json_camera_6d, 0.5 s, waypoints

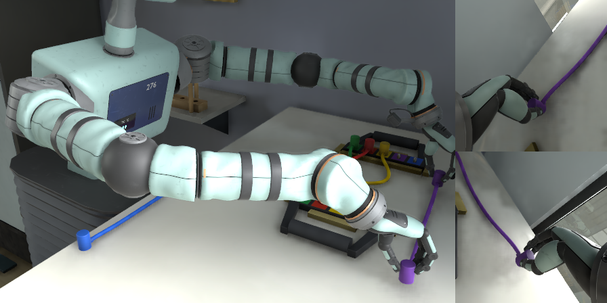R 283 180 720, 21 90 38, 96 -12 -25, 15, tips 13 26 104, 20 53 105, 5 54 105. L 463 50 996, 0 90 43, -77 -27 58, 14, tips 14 -26 104, 20 -52 105, 6 -53 105. Base. Camera 516, 0 -90 -43
{"right": {"position": [0.283, 0.180, 0.720], "rotation": [0.179, -0.421, 0.889, 0.961, -0.120, -0.251], "gripper": 0.015, "thumb": [0.013, 0.026, 0.104], "index": [0.020, 0.053, 0.105], "middle": [0.005, 0.054, 0.105]}, "left": {"position": [0.463, 0.050, 0.996], "rotation": [-0.644, 0.330, -0.690, -0.765, -0.275, 0.582], "gripper": 0.014, "thumb": [0.014, -0.026, 0.104], "index": [0.020, -0.052, 0.105], "middle": [0.006, -0.053, 0.105]}, "base": [0.000, 0.000, 0.000]}

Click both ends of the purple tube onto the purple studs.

{"right": {"position": [0.269, 0.087, 0.744], "rotation": [0.079, -0.430, 0.899, 0.978, -0.140, -0.153], "gripper": 0.000, "thumb": [0.014, 0.043, 0.098], "index": [0.018, 0.044, 0.102], "middle": [0.005, 0.043, 0.101]}, "left": {"position": [0.452, -0.038, 1.012], "rotation": [-0.743, 0.290, -0.603, -0.669, -0.316, 0.673], "gripper": 0.000, "thumb": [0.014, -0.045, 0.097], "index": [0.018, -0.041, 0.102], "middle": [0.004, -0.042, 0.100]}, "base": [0.000, 0.000, 0.000]}
